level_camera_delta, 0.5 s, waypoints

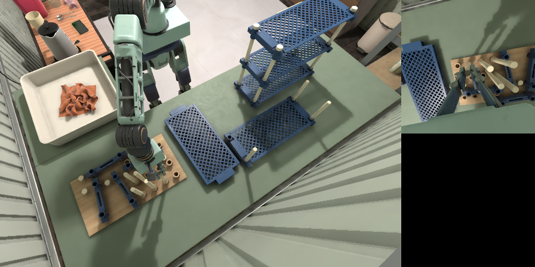R -150 775 178, 10 98 -14, -80 0 -60, 15. Base. Camera 1738, 1 91 41, 100 -1 0

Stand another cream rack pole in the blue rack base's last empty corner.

R541451528500499500485 B500500500
